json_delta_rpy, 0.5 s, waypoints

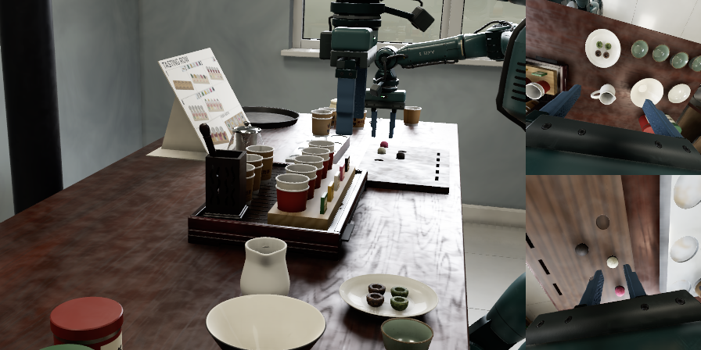R 415 -585 75, -1 0 -100, 100 1 -1, 36. L 381 387 301, 0 0 -100, 0 100 0, 110. Base. Camera 265 1299 476, 24 -93 -27, -97 -26 2

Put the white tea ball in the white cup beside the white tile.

{"right": {"position": {"x": 0.0, "y": 0.0, "z": -10.0}, "rotation": {"roll": -0.1, "pitch": -0.2, "yaw": -0.2}}, "left": {"position": {"x": -0.3, "y": 0.1, "z": -0.1}}, "base": {"forward": -0.1, "left": -0.1, "turn_left": 0.0}}
